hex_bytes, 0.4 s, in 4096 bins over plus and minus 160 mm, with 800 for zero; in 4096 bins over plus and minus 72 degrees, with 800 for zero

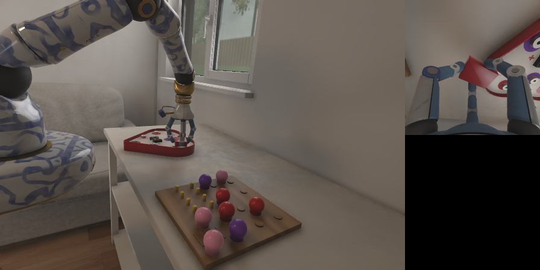R -62 265 826, 0 100 0, -18 0 98, 44, tips 0 -25 146, 29 16 146, -28 15 146. Camera 352, 2 27 96, 100 -8 0

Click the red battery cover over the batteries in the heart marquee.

A4DC047FC8038066DBCBB80080080080080080080C80F800
